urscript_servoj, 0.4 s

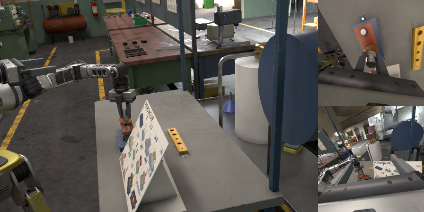R joints 72 11 -33 125 -122 69 30, 362 87 476, 38 92 -7, 92 -38 -4, 110. L joints 119 102 -113 110 -94 97 113, 302 494 131, 0 1 -100, 97 25 0, 28. Torso joints 430. Base. Camera 1217 -551 703, -53 76 -37, 84 54 -9
servoj([1.2535, 0.1879, -0.5831, 2.1852, -2.1347, 1.2031, 0.5285]) # right
rq_move(0) # right
servoj([2.0816, 1.7740, -1.9789, 1.9148, -1.6406, 1.6959, 1.9770]) # left
rq_move(191) # left
set_torso([0.430])
set_base([0.000, 0.000, 0.0000])

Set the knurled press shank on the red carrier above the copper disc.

servoj([1.2534, 0.1872, -0.5841, 2.1830, -2.1350, 1.2021, 0.5273]) # right
servoj([2.0715, 1.7735, -1.9882, 1.9125, -1.6449, 1.6777, 1.9757]) # left
rq_move(214) # left
set_base([0.000, 0.000, -0.0002])
